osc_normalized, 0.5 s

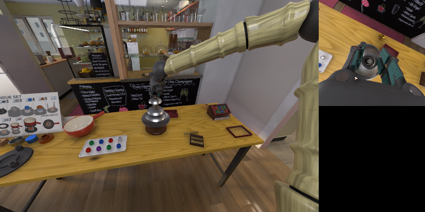R 799 -93 1125, 56 9 -82, 17 -99 1, 42. Base. Camera 139 -15 1444, 83 -14 -53, -17 -99 0

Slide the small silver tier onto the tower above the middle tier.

[-0.011, 0.002, -0.090, 0.000, 0.000, 0.000, 0.41, 0.000, 0.000, 0.000]
